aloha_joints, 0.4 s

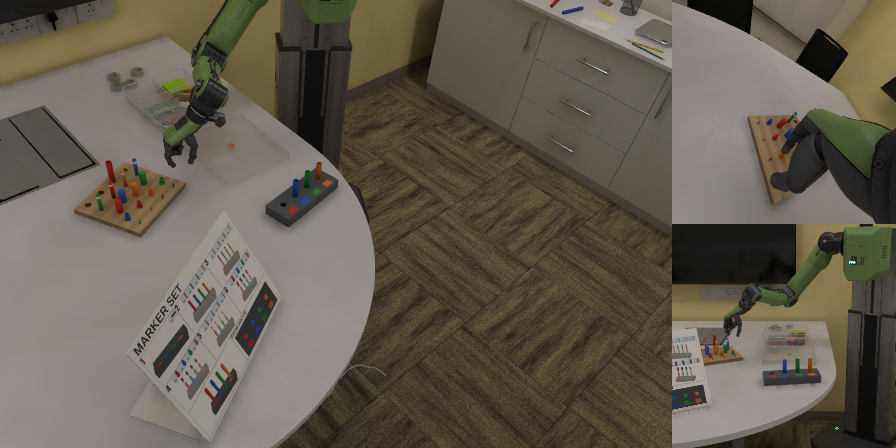R joints 11 36 97 -98 73, 470 -462 154, 0 0 -100, 23 -97 0, 19, tips 15 23 124, 15 71 125, 7 43 74, -10 41 66. Torso joints 764. Base. Camera 1829 -356 1247, -69 18 -70, 18 98 8
[0.187, 0.623, 1.695, -1.702, 1.273, 0.20, 0.015, 0.023, 0.124, 0.015, 0.071, 0.125, 0.007, 0.043, 0.074, -0.010, 0.041, 0.066, 0.764, 0.000, 0.000, 0.000]

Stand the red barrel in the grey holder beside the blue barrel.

[0.296, 0.683, 1.448, -1.801, 1.543, 0.20, 0.015, 0.022, 0.124, 0.015, 0.070, 0.125, 0.007, 0.043, 0.074, -0.010, 0.041, 0.065, 0.764, 0.000, 0.000, 0.000]
